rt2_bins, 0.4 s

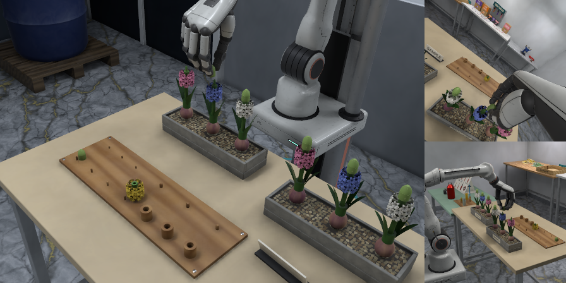R 503 36 257, -1 -1 -100, 100 8 -1, 8, tips 21 51 176, 30 84 179, 5 76 178, -18 75 173, -40 77 155. Base. Camera 1207 818 764, -55 -60 -58, -75 66 3

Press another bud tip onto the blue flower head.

0 125 134 116 128 128 128 255 128 128 128 128 127 127 128 128 128 128 128 128 128 128 128 128 128 128
